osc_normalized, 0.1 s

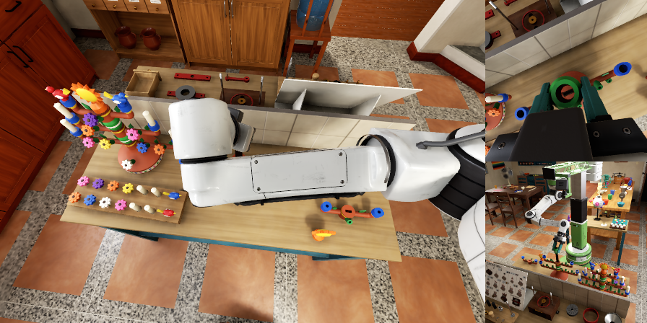R 761 321 316, 57 -1 -82, -2 -100 0, 44. Base. Head 20 63. Camera 502 217 721, 43 16 -89, 35 -94 0

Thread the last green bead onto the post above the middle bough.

[-0.006, 0.004, -0.029, 0.000, 0.000, 0.000, 0.31, 0.000, 0.000, 0.000, 0.000, 0.000]
